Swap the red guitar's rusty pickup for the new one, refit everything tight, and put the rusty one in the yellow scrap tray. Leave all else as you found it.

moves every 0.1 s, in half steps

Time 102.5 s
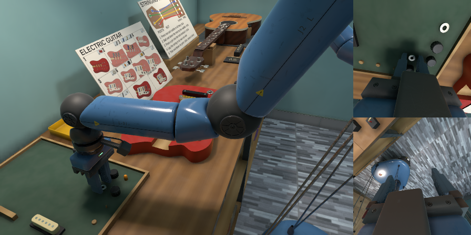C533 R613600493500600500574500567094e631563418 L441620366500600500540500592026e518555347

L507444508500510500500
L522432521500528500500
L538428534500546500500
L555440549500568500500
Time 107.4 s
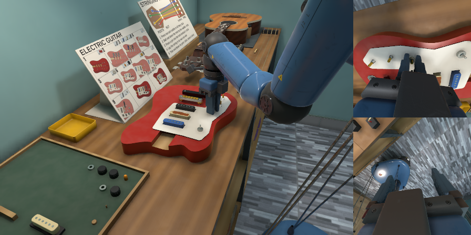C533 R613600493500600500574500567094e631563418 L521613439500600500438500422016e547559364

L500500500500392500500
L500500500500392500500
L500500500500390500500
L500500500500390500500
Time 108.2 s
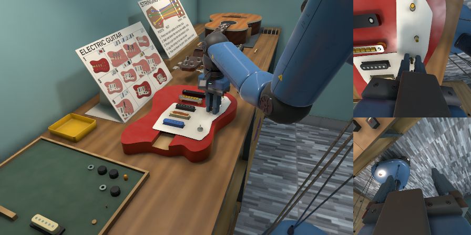C533 R613600493500600500574500567094e631563418 L521613439500600500584500446016e547559364

L500500500500390500500
L500500500500392500500
L500500500500392500500
L500498500500390500500
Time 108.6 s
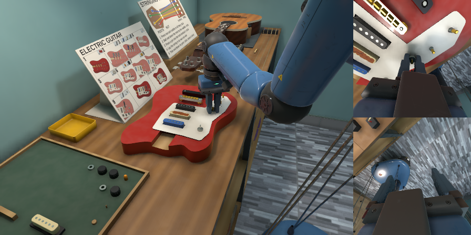C533 R613599493500600500574500567094e631563418 L521613439500600500597500526016e547559364

L500498500500392500500
L500500500500392500500
L500500500500390500500
L500500500500390500500
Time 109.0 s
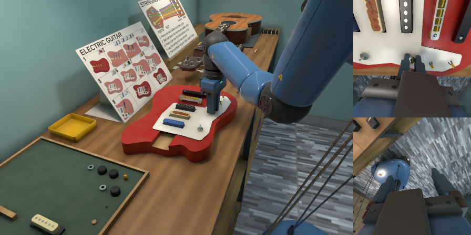C533 R613600493500600500574500567094e631563418 L521613439500600500545500589016e547559364

L500500500500392500500
L500498500500392500500
L500498500500390500500
L500498500500390500500
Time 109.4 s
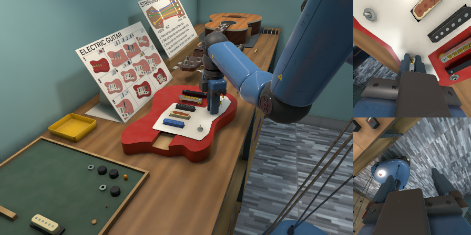C533 R613600493500600500574500567094e631563418 L521613439500600500464500593016e547559364

L500498500500392500500
L500498500500392500500
L500500500500390500500
L500498500500390500500
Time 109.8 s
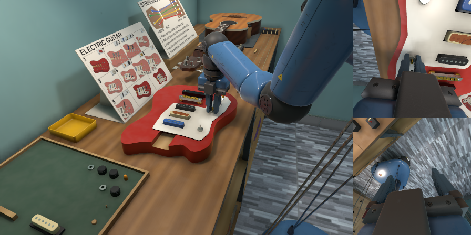C533 R613600493500600500574500567094e631563418 L521613439500600500407500536016e547559364

L500498500500400500514
L500500500500438500511
L500500500500478500500
hold
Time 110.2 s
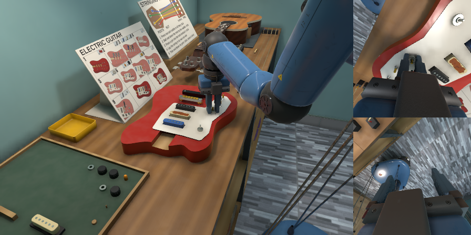C533 R613600493500600500574500567094e631563418 L521613439500600500401500487025e547559364

hold
hold
L502498499500508500500
L502498499500548500500
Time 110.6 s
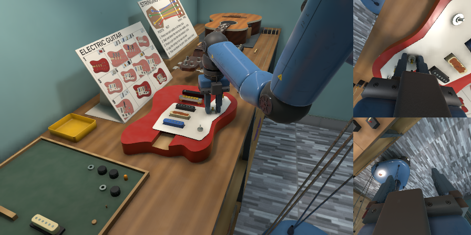C533 R613600493500600500574500567094e631563418 L521613439500600500401500490027e547559364

L500500500500588500500
L500500500500606500500
L500500500500608500500
L499500498500608500500
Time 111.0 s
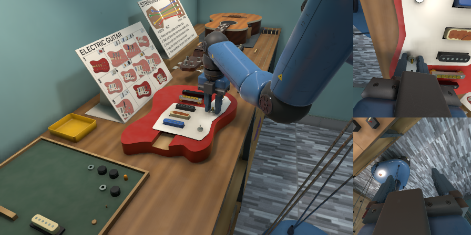C533 R613600493500600500574500567094e631563418 L521613439500600500420500560027e547559364

L499500498502608499500
L500498500502610499500
L500500500500610500500
L500500500500608500500
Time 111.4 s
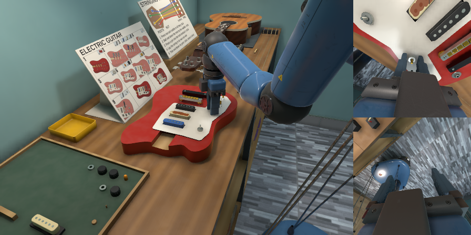C533 R613600493500600500574500567094e631563418 L521613439500600500491500600027e547559364

L500500500500608500500
L500498500500610500500
L502498499500610500500
L500500500501608502500
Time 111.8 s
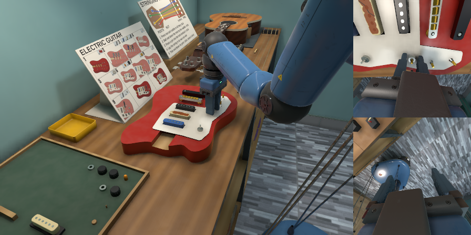C533 R613600493500600500574500567094e631563418 L521613439500600500568500573027e547559364

L500500500501608502500
L500500500500608500500
L500500500500608500500
L500500500500610500500
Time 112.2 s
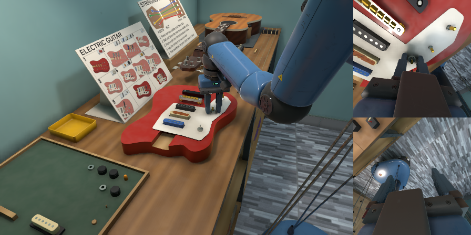C533 R613600493500600500574500567094e631563418 L521613439500600500600500499027e547559364

L501498497500610500500
L499498498500608500500
L500500500501608502500
L500500500501608502500
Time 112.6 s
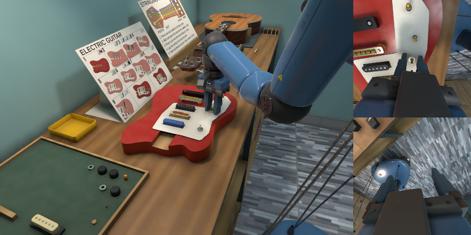C533 R613600493500600500574500567094e631563418 L521613439500600500566500425027e547559364

L500500500500608500500
L500500500500610500500
L500500500500610500500
L500498500500608500500
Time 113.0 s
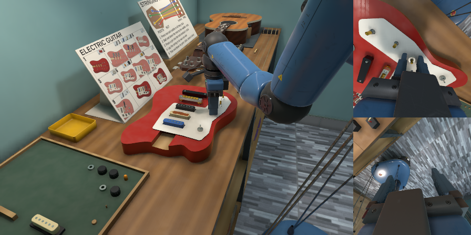C533 R613600493500600500574500567094e631563418 L521613439500600500499500400027e547559364

L500498500500608500500
L500500500501610502500
L500500500500602500500
L502500499500562500500
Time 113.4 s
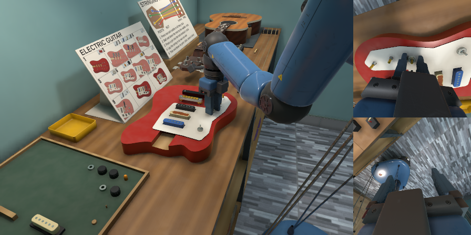C533 R613600493500600500574500567094e631563418 L521613439500600500420500440027e547559364

hold
hold
L500498500500500500473
hold
hold
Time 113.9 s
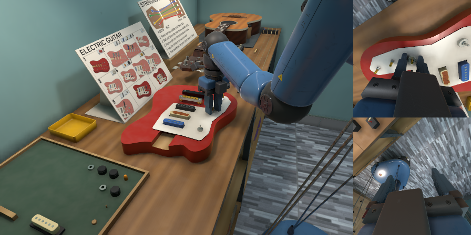C533 R613600493500600500574500567094e631563418 L521613439500600500415500448027e547559364

hold
hold
L500500500
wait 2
L500500500500454500500
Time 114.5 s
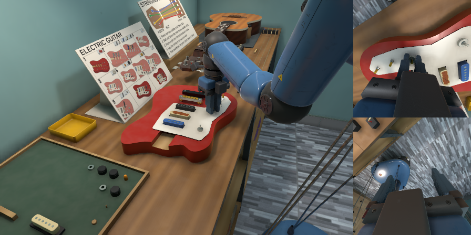C533 R613600493500600500574500567094e631563418 L521613439500600500415500448017e547559364

L500500500500408500500
L500500500500392500500
L500500500500392500500
L500500500500392500500
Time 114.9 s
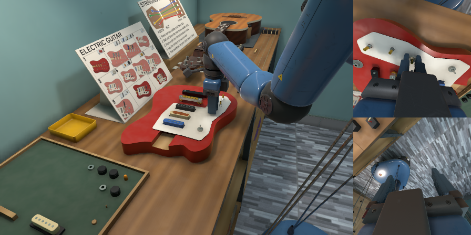C533 R613600493500600500574500567094e631563418 L521613439500600500475500403017e547559364

L500500500500390500500
L500500500500390500500
L500500500500392500500
L500500500500392500500
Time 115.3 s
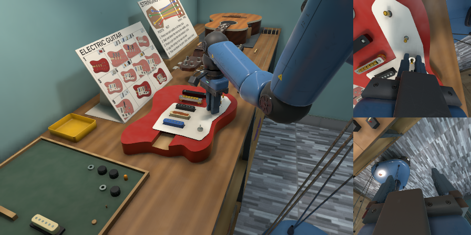C533 R613600493500600500574500567094e631563418 L521613439500600500555500416017e547559364

L500500500500390500500
L500500500500390500500
L500500500500392500500
L500500500500392500500
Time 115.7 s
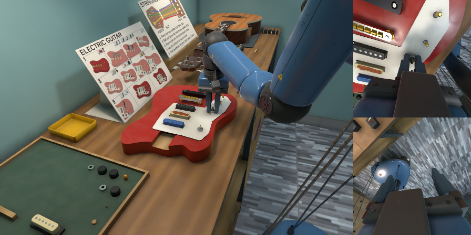C533 R613600493500600500574500567094e631563418 L521613439500600500599500485017e547559364

L500500500500390500500
L502500499500390500500
L502500499500392500500
L502500499500392500500
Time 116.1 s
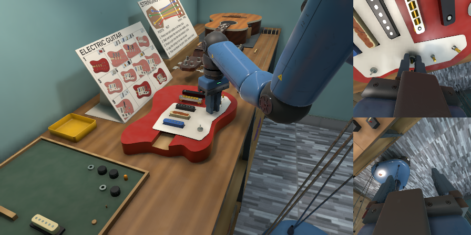C533 R613600493500600500574500567094e631563418 L521613439500600500584500555017e547559364

L502500499500392500500
L502500499500390500500
L502500499500390500500
L502500499500392500500
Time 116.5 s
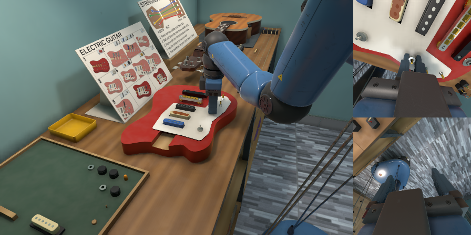C533 R613600493500600500574500567094e631563418 L521612439500600500505500600017e547559364

L502500499500392500500
L502500499500392500500
L502500499502390499500
L502500499502390499500
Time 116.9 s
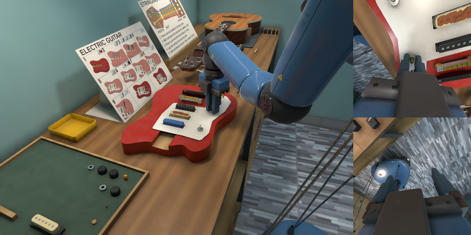C533 R613600493500600500574500567094e631563418 L521612439500600500429500571017e547559364

L502500499500392500500
L500500500499392498500
L500500500499398498515
L500500500500438500510
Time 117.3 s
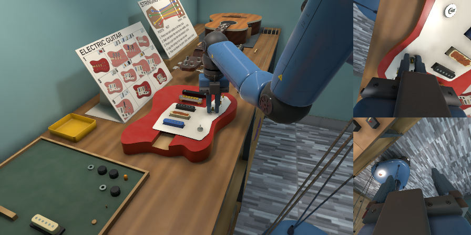C533 R613600493500600500574500567094e631563418 L521612439500600500400500497017e547559364

L500500500500480500500
L500500500500496500500
L500500500500508500500
L500498500500548500500
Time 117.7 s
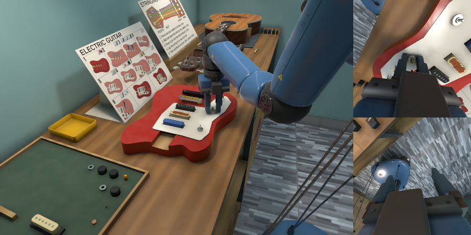C533 R613600493500600500574500567094e631563418 L521613439500600500400500490027e547559364

L500498500500588500500
L500500500500604500500
L500500500500608500500
L500498500500610500500
